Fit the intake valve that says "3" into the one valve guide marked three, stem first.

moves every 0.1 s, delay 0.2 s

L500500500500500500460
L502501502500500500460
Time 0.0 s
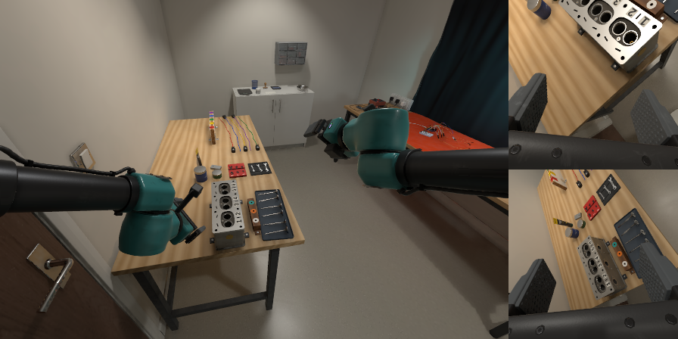C537 R547573381472554579580558488094 L453618349510566575567551446094

L506504505499501501460
L513509512497502503460
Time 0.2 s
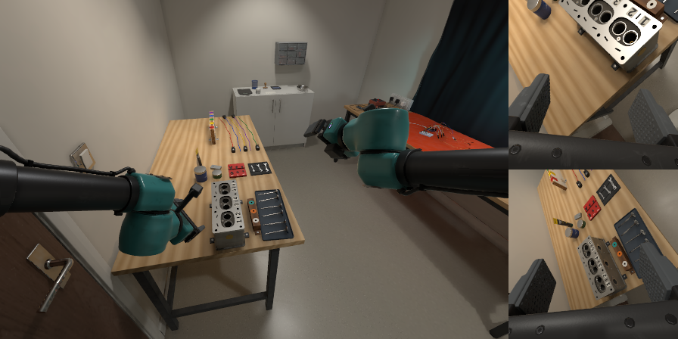C537 R547573381472554579580558488094 L453619349510566575567551446079

L521514519495503505466
L527518524494504506500
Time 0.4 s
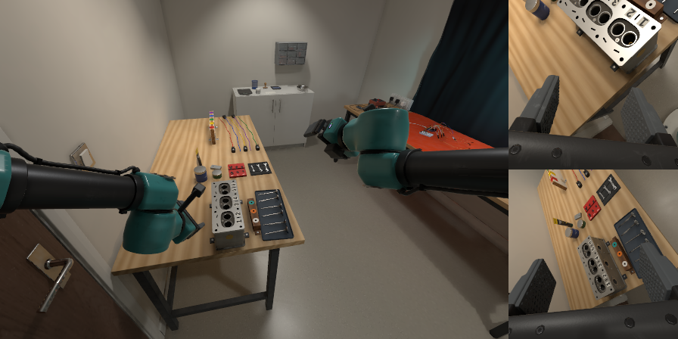C537 R547573381472554579580558488094 L456620351509568573565551444061

L531521528493505506500
L535523532493505507500
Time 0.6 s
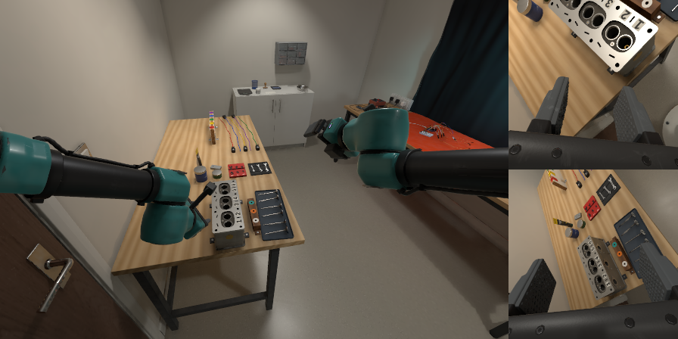C537 R547573381472554579580558488094 L461624357508571570561551440043

L535522532493505507500
L536523532493505507500
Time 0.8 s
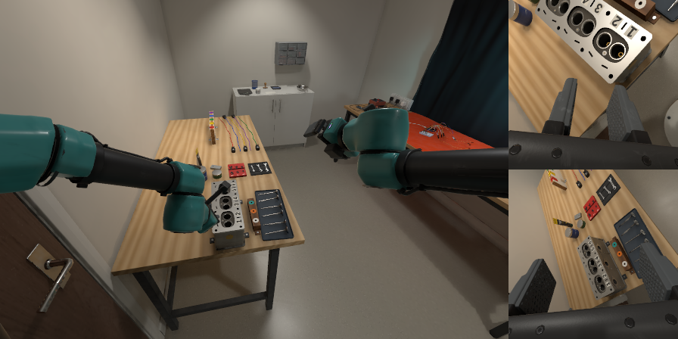C537 R547573381472554579580558488094 L469629364507575565556551435036

L534522531493505507500
L535522531493506507500
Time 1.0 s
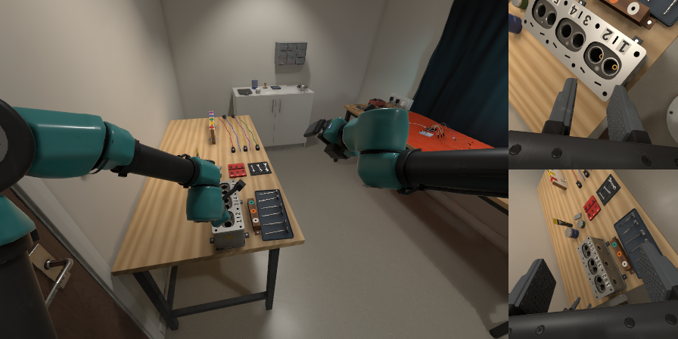C537 R547573381472554579580558488094 L477635371505579561551550430036

L535523532492506507500
L535523532492505507500
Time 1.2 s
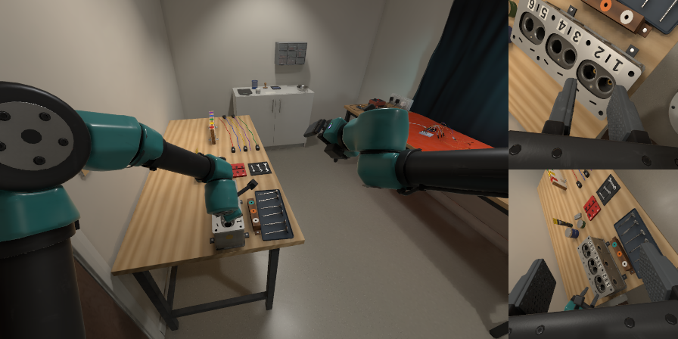C537 R547573381472554579580558488094 L484640378503583556545549425036

L535522532493505507500
L535522532493506507500
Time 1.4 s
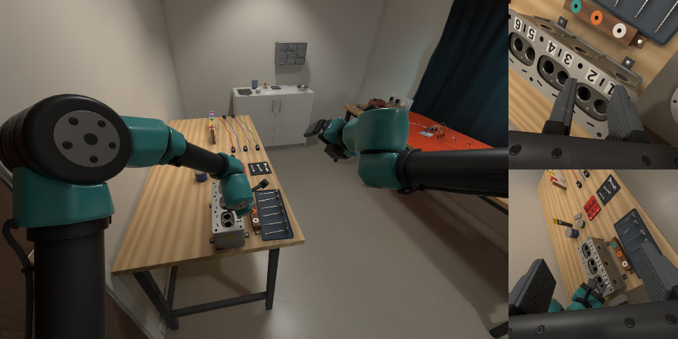C537 R547573381472554579580558488094 L492645385500586550540546421036

L535523532493506507500
L535522531493505507500
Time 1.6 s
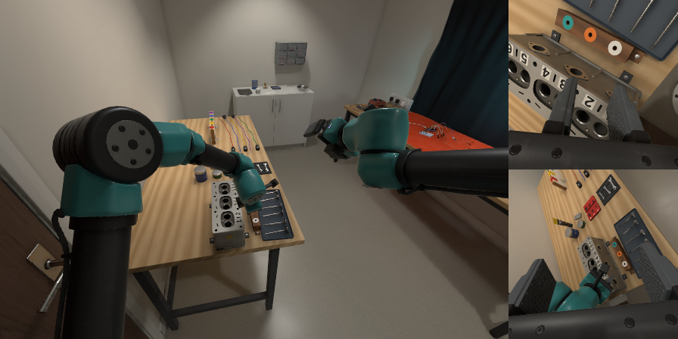C537 R547573381472554579580558488094 L500650392497589545533544416036

L535523532493505507500
L534522532493505507500
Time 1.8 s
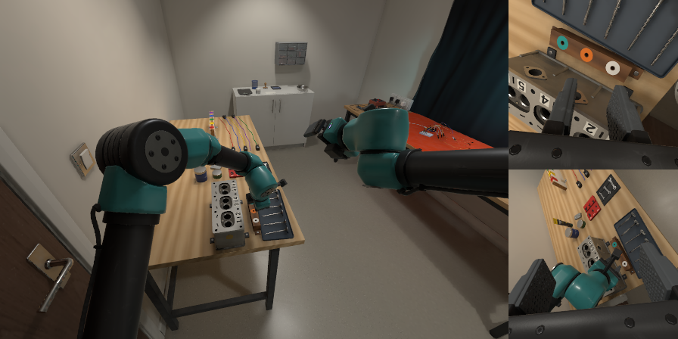C537 R547573381472554579580558488094 L508655399493591540528540413036

L534521532494505507500
L532520529494505507500
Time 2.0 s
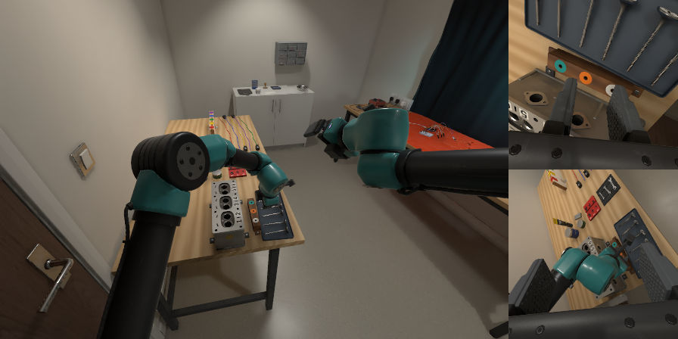C537 R547573381472554579580558488094 L515660406490593535522536410036

L527518525495504506500
L521514520496503504500
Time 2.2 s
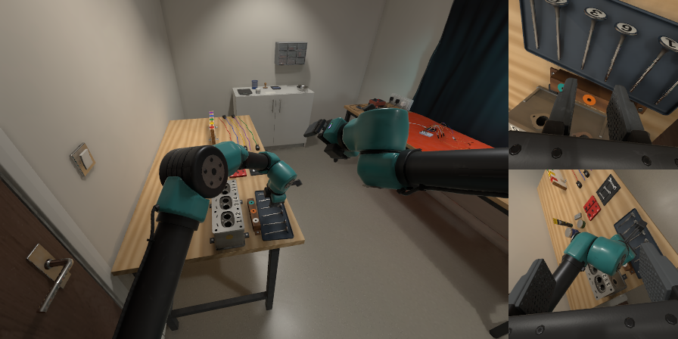C537 R547573381472554579580558488094 L522665413486594531517533407036

L513509514498502503500
L506503507
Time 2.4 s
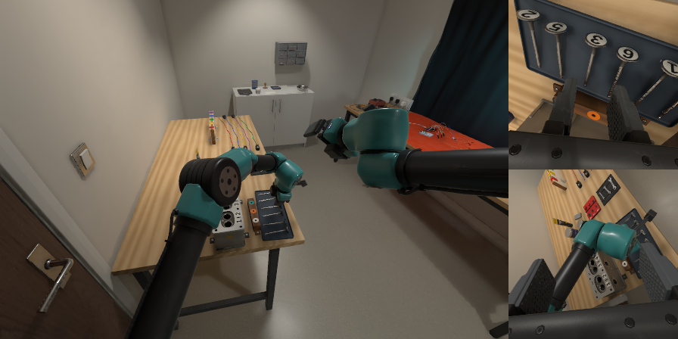C537 R547573381472554579580558488094 L527668417483595527513530405036

L502501502
L500500501500500500500
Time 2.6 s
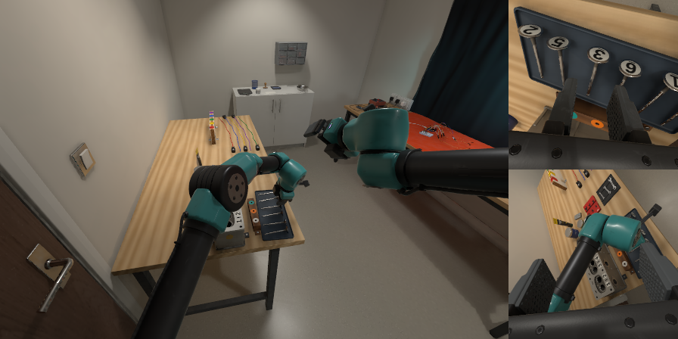C537 R547573381472554579580558488094 L529669419482595527512529405036

L500500500
L500500500500500500478
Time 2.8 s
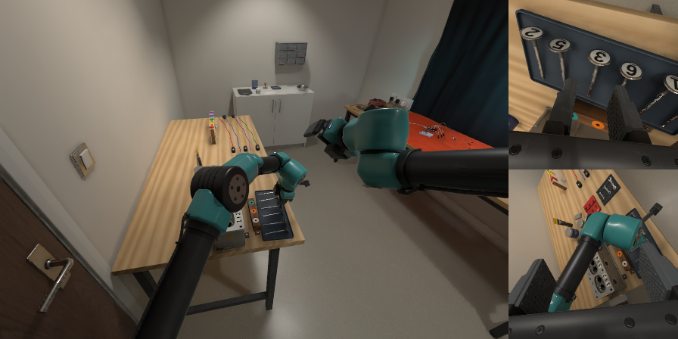C537 R547573381472554579580558488094 L529669419482595527512529405036

L498502500
L496505500
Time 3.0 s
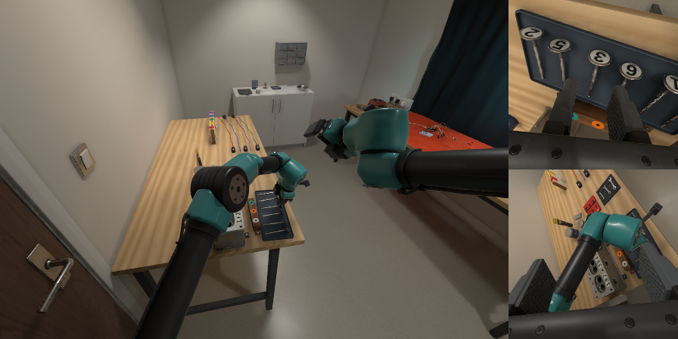C537 R547573381472554579580558488094 L529669419482595527512529405036

L492511501
L488517501
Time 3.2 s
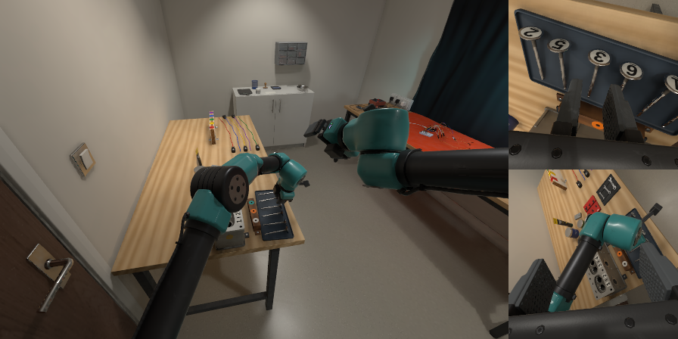C537 R547573381472554579580559488094 L528670419482595527512529405017

L488520502
L491520503
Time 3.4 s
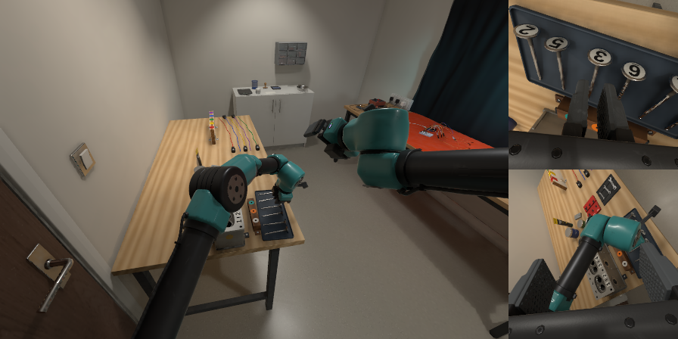C537 R547573381472554579580559488094 L525674419482595527512529405014

L494519504
L496516504
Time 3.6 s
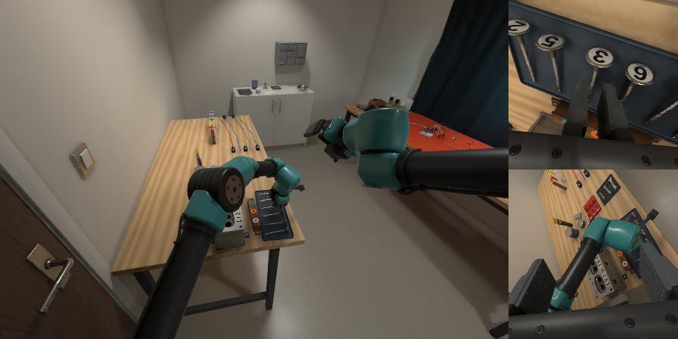C537 R547573381472554579580559488094 L523678420482595527512529405014

L498512503
L499508503
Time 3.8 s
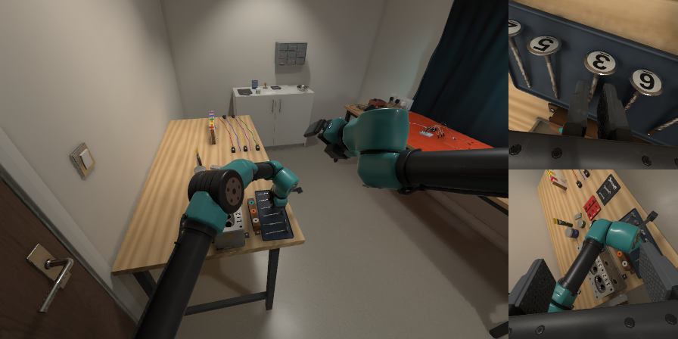C537 R547573381472554579580558488094 L522682421482595527512529405014

L500504502
hold
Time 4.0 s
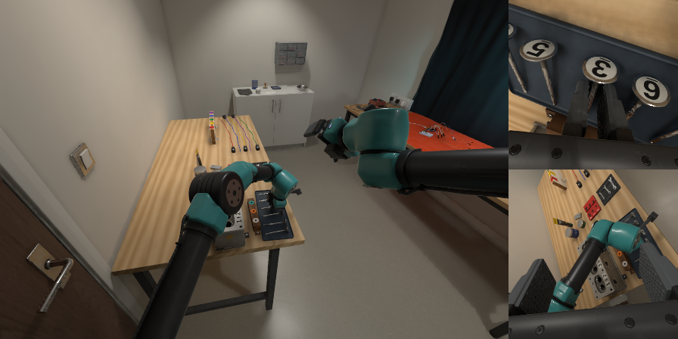C537 R547573381472554579580558488094 L522684421482595527512529405014

L500500500500500500486
hold
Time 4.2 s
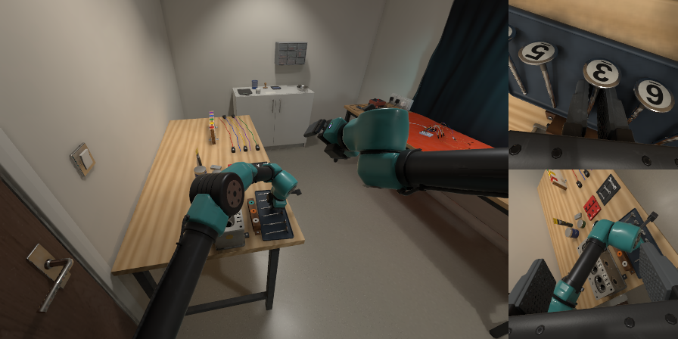C537 R547573381472554579580558488094 L522684422482595527512529405014

hold
hold
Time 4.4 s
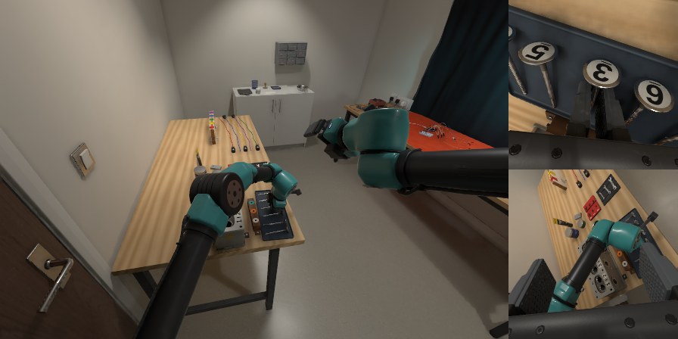C537 R547573381472554579580558488094 L522684422482595527512529405005

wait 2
L501496499
L500490499
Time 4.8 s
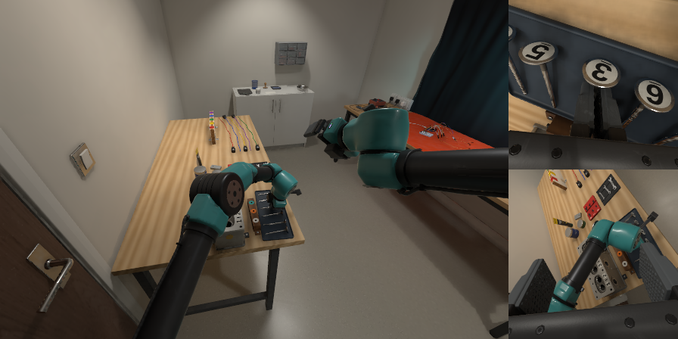C537 R547573381472554579580559488094 L522684422482595527512529405005

L499481500501500500500
L497476500503501499500
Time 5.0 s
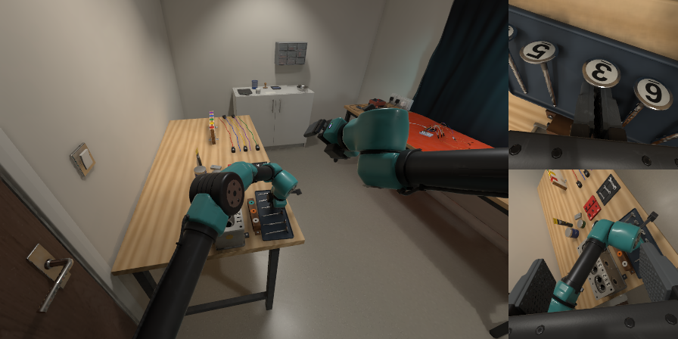C537 R547573381472554579580559488094 L522682421482595527512529405005

L495475500507501497500
L492477500510502496500
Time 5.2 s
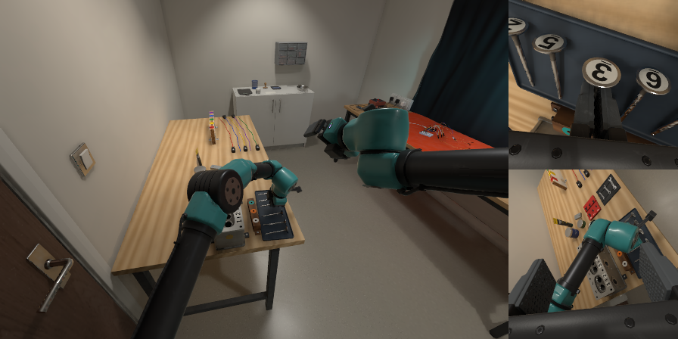C537 R547573381472554579580559488094 L522677421483594529512531406005

L490481500512503494500
L488486499514504491500
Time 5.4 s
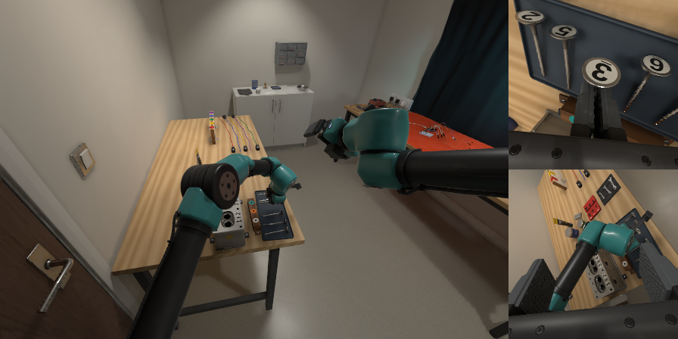C537 R547573381472554579580559488094 L520672421486592537511538408005

L487487499514505489500
R500500500500500500460 L488487498512506488500
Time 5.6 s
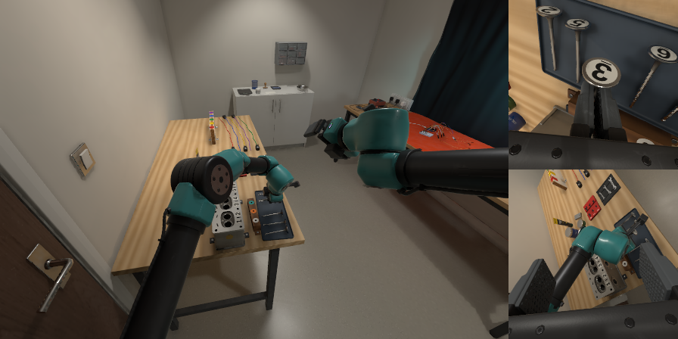C537 R547573381472554579580559488094 L518669421493588547512547412005

R498502501500499499460 L489488498511506486500
R494504502500498498460 L489488498510506485500
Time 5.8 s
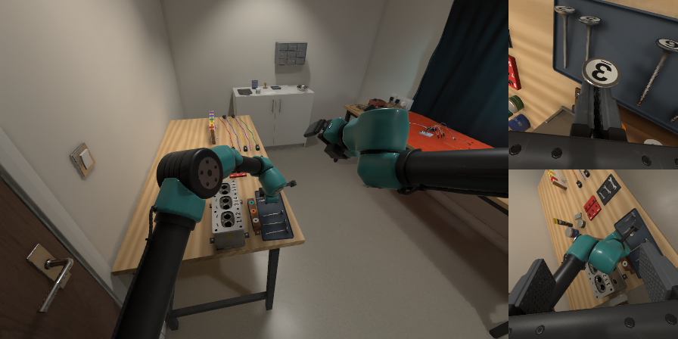C537 R547573381472554579580559488093 L515666421503584555512554417005

R489507504500496496462 L489488497508506485500
R485510505500493494500 L489488497506506484500
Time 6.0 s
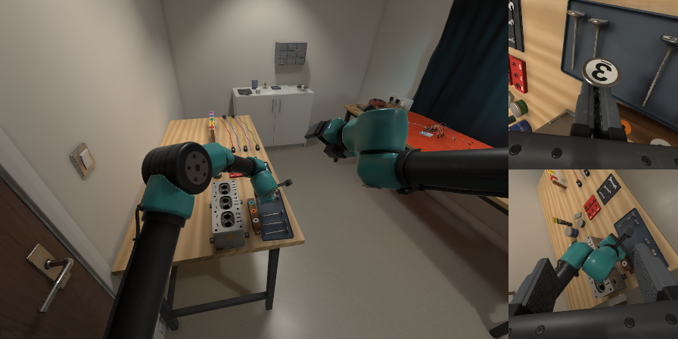C537 R546574381471555579581557490075 L513663420515578561515559421005

R480514507501491492500 L490489497505507484500
R477516508501490491500 L490489497505507484500
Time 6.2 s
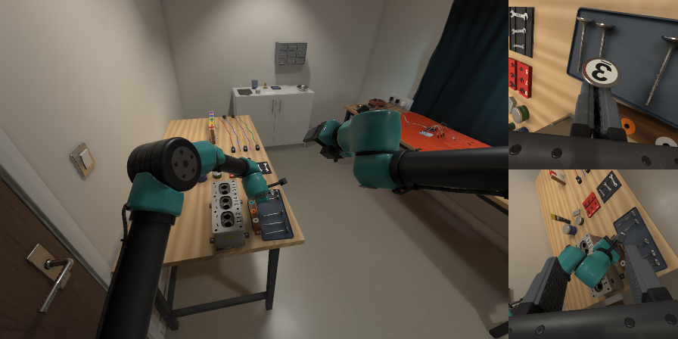C537 R543576382470556577584554494057 L510660420528572563519561423005

R479515507500491492500 L491490498503507486500
R483512505500492493500 L493492497502506489500
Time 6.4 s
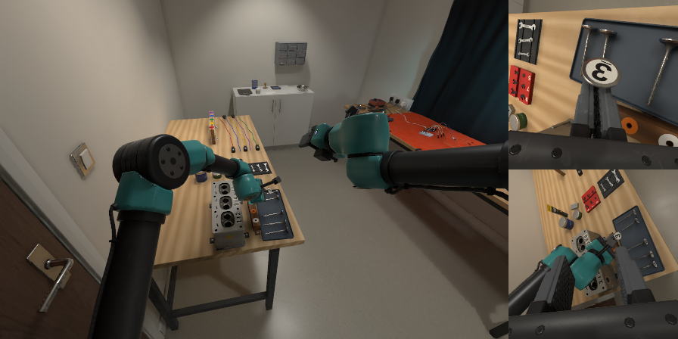C537 R537580384468558575588547501046 L508658419540566564522561424005

R484510505500493493500 L494493497500506491500
R482512506500492493500 L493492497500507490500
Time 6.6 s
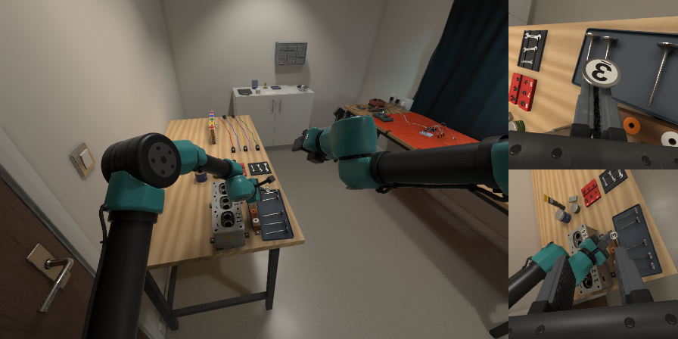C537 R534583385467559573590543507046 L507656418548561563524561424005

R478516508500490491500 L492490497500508487500
R475518509500488490500 L490489496499510485500
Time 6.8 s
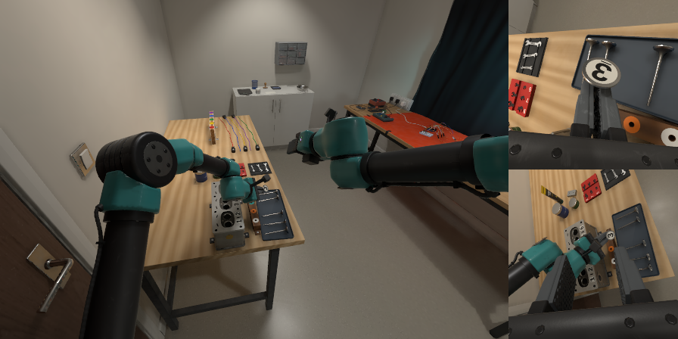C537 R529585386466561571592537512046 L505654417556557560524559423005

R473518509500488490500 L489488495499512485500
R474518509501488489500 L488488495498512486500
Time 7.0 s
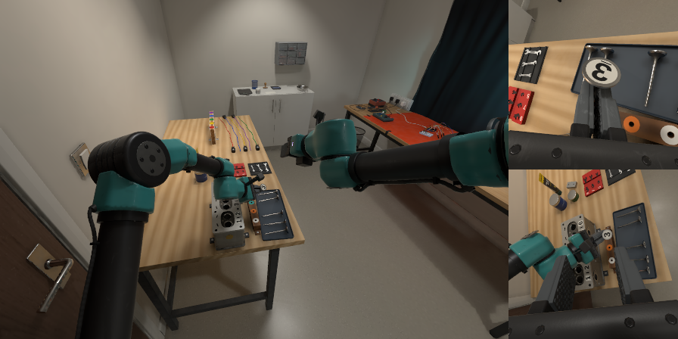C537 R524589388464563569593530521046 L503652416566550556525555421005

R475518509501489489500 L489488495497513488500
R474518509500488489500 L489488495496514489500
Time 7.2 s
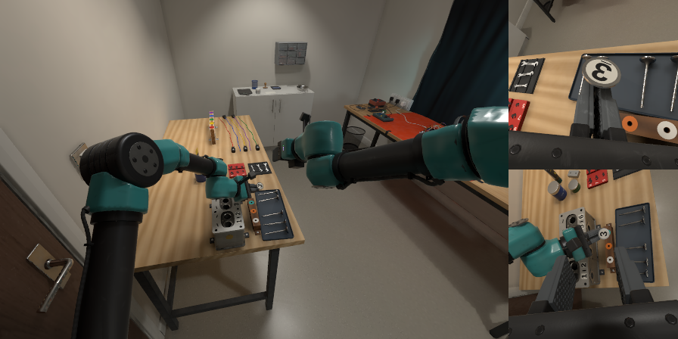C537 R518593390463566566593522529046 L500649415576543548523552418005

R474518509500488490500 L489489494495515490500
R474518508500489490500 L489489494495515492500
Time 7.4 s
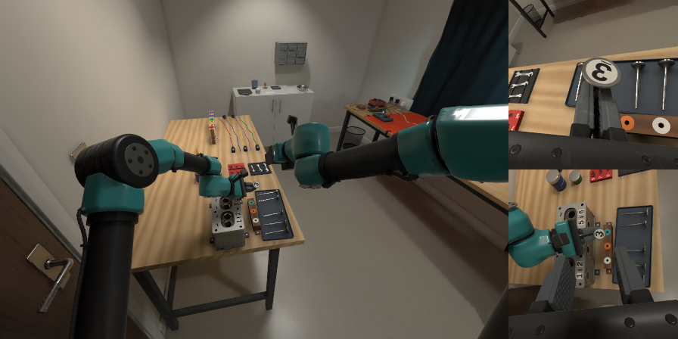C537 R512597392463569563591515538046 L498646414584538538518547414005

R475518509501489489500 L489489494494516493500
R474518509501488489500 L488490494493517495500
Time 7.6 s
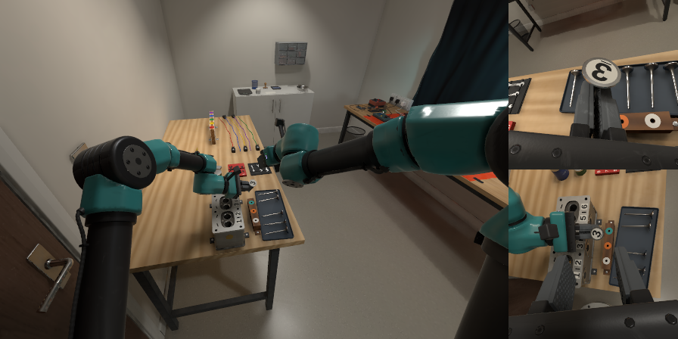C537 R506602394463572559589508545046 L495644412590533527511543410005

R475518509500488489500 L488491493494517497500
R475517508500489490500 L489490493494517499500
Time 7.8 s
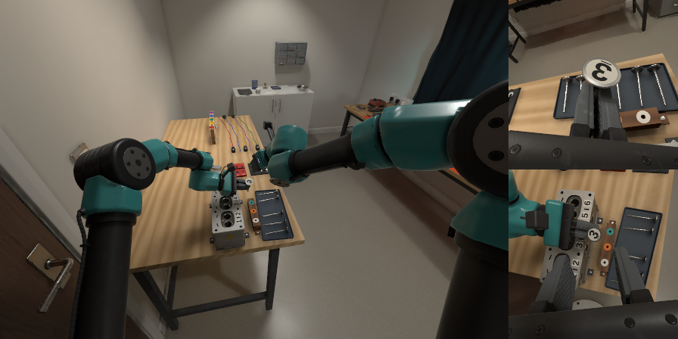C537 R501606396464574557584500554046 L492642411594531513500538407005

R475517509501489490500 L488490494492517501500
R477516508501489490500 L489492494492516503500
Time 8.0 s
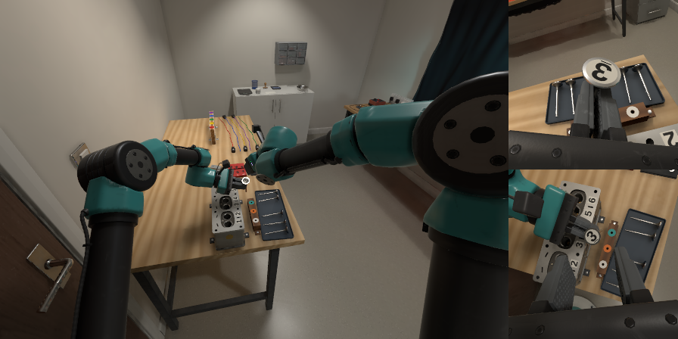C537 R495610398465577554579493561046 L490639409595530499489534406005

R481514507500491492500 L490493495494513503500
R487509505500494495500 L493495496496510503500
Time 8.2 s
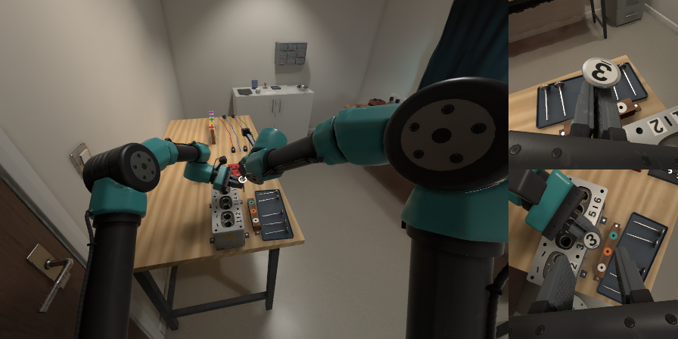C537 R490613399467579551573487567046 L487638408594532486477527407005

R492506503500496497500 L496497498497507502500
R496503501500498498500 L499498499
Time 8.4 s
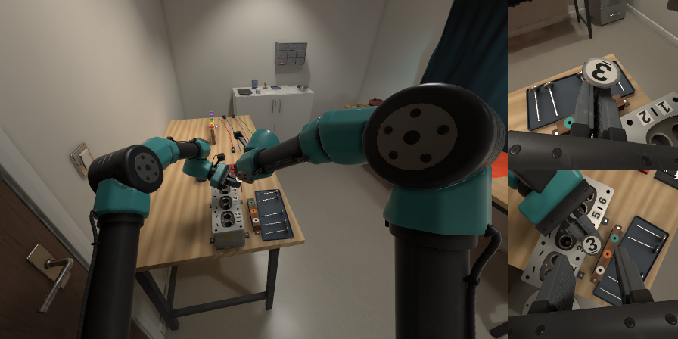C537 R487616400468581550569484571046 L485636407591533477469523408005

R498501501 L500499500499501500500
hold
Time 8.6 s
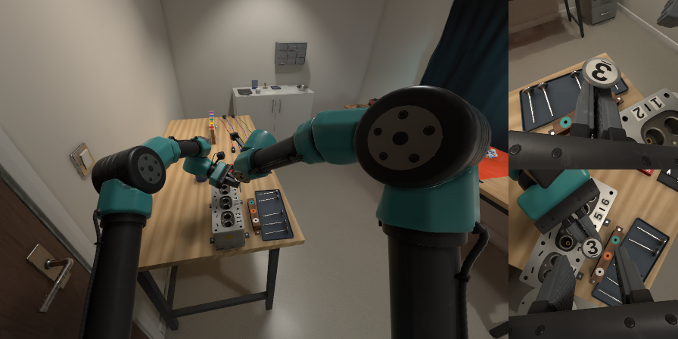C537 R486617401468581549567483572046 L485636406591534474466522409005

hold
hold
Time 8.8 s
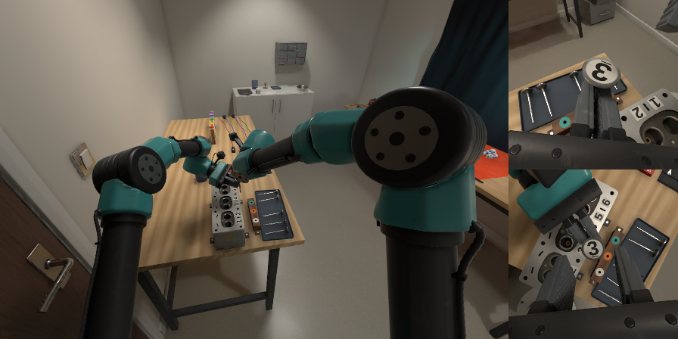C537 R485616401468581549567483572046 L485636407590534474466521409005

R500501500500500500495
R499503502
R497505504
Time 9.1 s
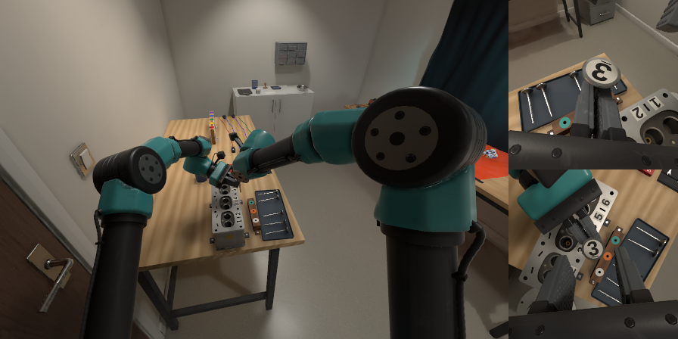C537 R485616401468581549567483572046 L485636407590534474466521409005

R495509506
R493513509
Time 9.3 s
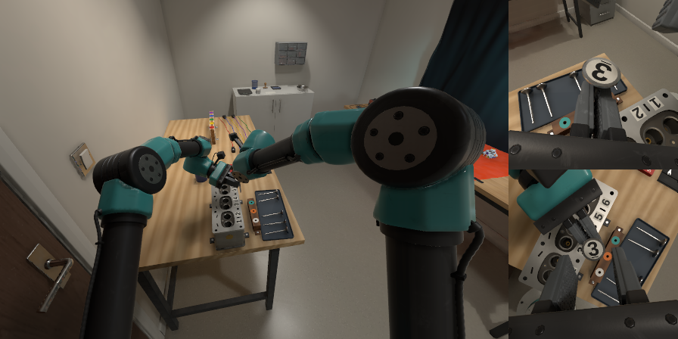C537 R485617401468581549567483572041 L485636407591534474466521409005

R491515511
R491514510
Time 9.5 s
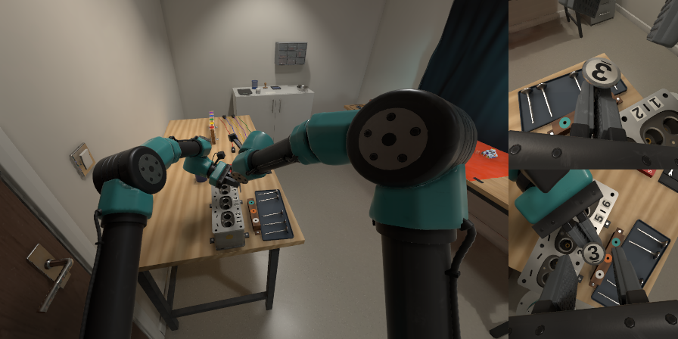C537 R484620403468581549567483572041 L485636407591534474466521409005

R493511508
R496507505
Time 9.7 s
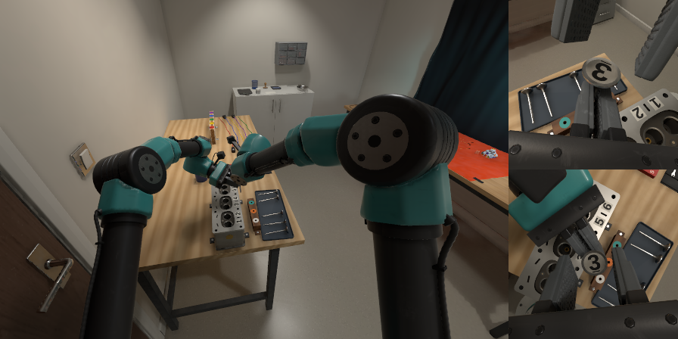C537 R482623405468581549567483572041 L485636407591534474466521409005

hold
hold
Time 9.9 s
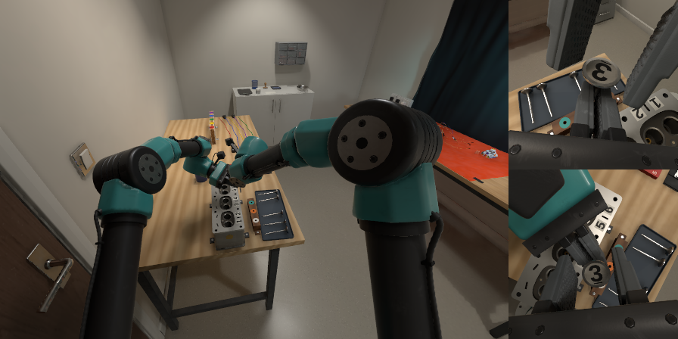C537 R480625407468581549567483572041 L485636407591534474466521409005

hold
R500500500500500500460
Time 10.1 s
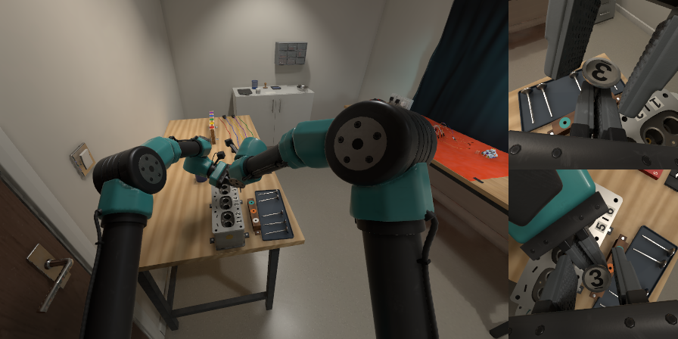C537 R480626407468581549567483572041 L485636407591533474466521409005

hold
hold
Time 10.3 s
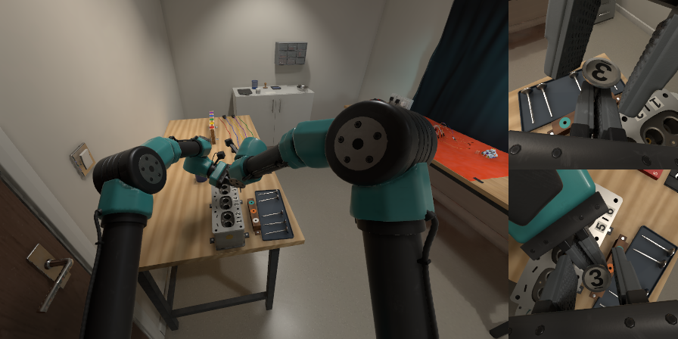C537 R480626407468581549567483572041 L485636407591533474466521409005

L500500500
hold
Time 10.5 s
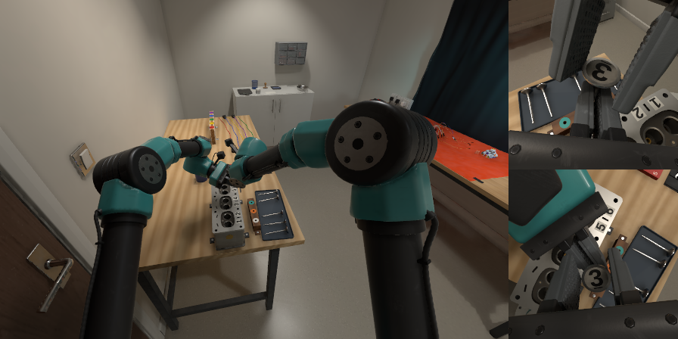C537 R480626407468581549567483572031 L485636406591533474466522409005

hold
L500500500500500500515
hold
